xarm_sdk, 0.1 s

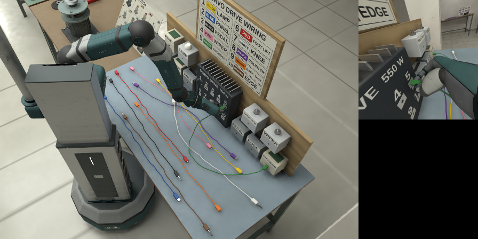R 7 -649 957, 48 -65 -59, -83 -55 -7, 2, tips 11 36 123, 16 60 125, 6 45 62. Base. Camera -945 -398 2158, 59 -3 -80, -4 -100 0
arm.set_servo_cartesian([7.0, -648.9, 957.5, -172.9, -53.6, -62.2])
arm.set_gripper_position(14)
arm.move_thumb(10.7, 35.9, 123.0)
arm.move_index(15.6, 60.0, 125.3)
arm.move_middle(6.2, 44.8, 62.4)
base.move(0.0, 0.0, 0.0)

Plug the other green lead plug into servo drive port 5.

arm.set_servo_cartesian([9.8, -652.9, 956.5, -173.4, -53.9, -61.4])
arm.set_gripper_position(0)
arm.move_thumb(14.7, 49.9, 119.0)
arm.move_index(18.6, 45.0, 120.3)
arm.move_middle(6.2, 44.9, 62.4)
